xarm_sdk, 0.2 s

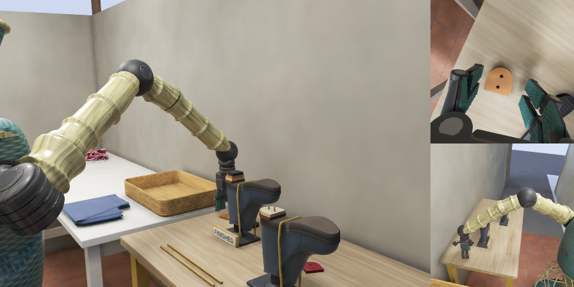R 888 -198 37, 0 0 -100, -10 -99 0, 71. Base. Camera -378 -1079 566, 79 59 -17, 59 -81 -3
arm.set_servo_cartesian([887.5, -198.2, 36.7, -179.8, -0.2, -5.8])
arm.set_gripper_position(541)
base.move(0.0, 0.0, 0.0)

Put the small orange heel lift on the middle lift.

arm.set_servo_cartesian([886.8, -194.5, 25.4, -180.3, -0.3, -6.3])
base.move(-0.2, 0.0, 0.0)
